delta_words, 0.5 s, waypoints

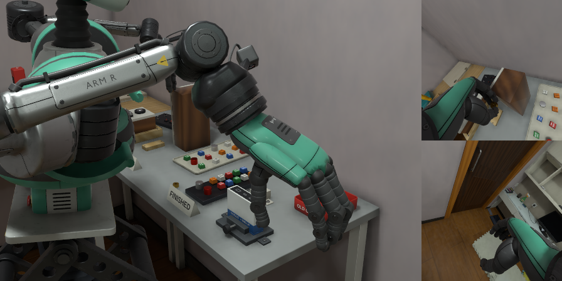R 88 302 469, 1 100 -1, 92 -1 -40, 60, tips 15 9 124, 21 84 125, 4 84 125, -12 85 122, -27 87 109. L -139 422 1458, 13 99 0, -1 0 -100, 8, tips 14 -34 124, 24 -56 126, 6 -59 125, -10 -43 56, -22 -42 51. Base. Camera 645, -1 39 92, 100 3 0

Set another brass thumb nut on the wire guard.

R right 0 open 1t500499500i500500500m500500500r500500500l500500500 L left 172 away 105 cw 1 close 8t501487495i499506497m500506497r500500500l501500501 B500500500
